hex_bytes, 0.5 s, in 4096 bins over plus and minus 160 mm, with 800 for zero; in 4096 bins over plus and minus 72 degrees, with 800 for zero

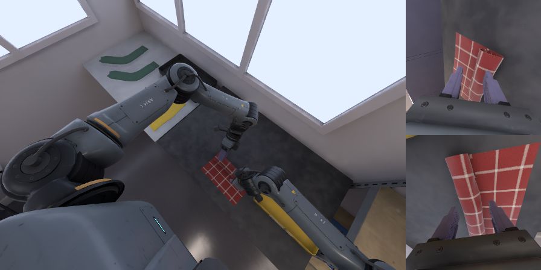R 175 742 83, -2 97 23, -69 15 -70, 62. L 107 728 182, -27 81 -53, 58 57 58, 42. Base. Camera 797, 0 92 38, 100 0 0

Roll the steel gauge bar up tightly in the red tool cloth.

8407C281773D7FF82256D7F68058118008008008DA800800800
